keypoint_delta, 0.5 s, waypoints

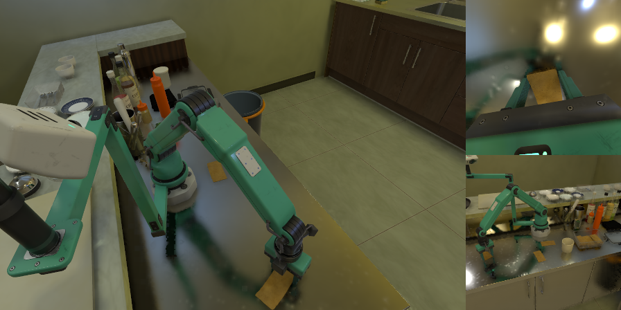R 87 737 312, 0 100 0, 76 0 -65, 59. Camera 1571, -6 67 74, 100 8 0

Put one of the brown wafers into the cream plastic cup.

R484444631433472495455509573
